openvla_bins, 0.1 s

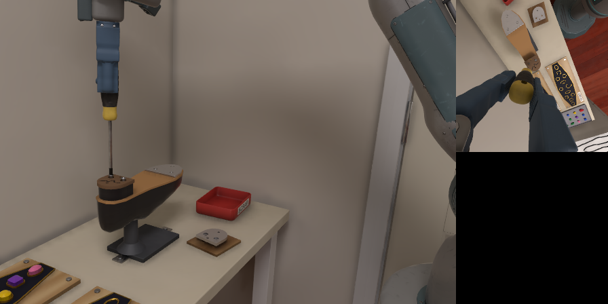R -198 -110 722, -8 96 28, 27 29 -92, 31. Camera 438, 4 -96 -28

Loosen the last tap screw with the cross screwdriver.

130 128 129 129 85 116 0
